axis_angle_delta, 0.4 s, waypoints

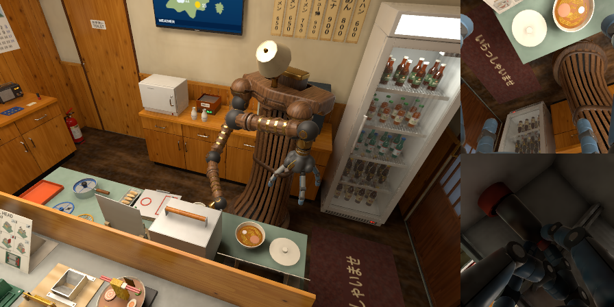R 870 74 100, 88 -31 -35, 32 -17 93, 0, tips 0 34 121, 17 4 183, 0 27 179, -17 4 183. L 485 521 542, -1 0 -100, 77 -64 0, 195, tips 0 110 179, 110 0 179, 0 -110 179, -110 0 179. Base. Camera 1279 912 1319, -56 -58 -60, -74 68 3

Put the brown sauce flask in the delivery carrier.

right position: 0.1 -0.1 0.1; rotation: 0.23 0.97 -0.06 0.8; thumb: 0.0 0.0 0.0; index: -0.9 -0.2 -0.4; middle: 0.0 -0.5 0.0; ring: 1.0 -0.3 -0.4
left position: 0.0 0.0 0.0
base: 0.0 0.0 0.0
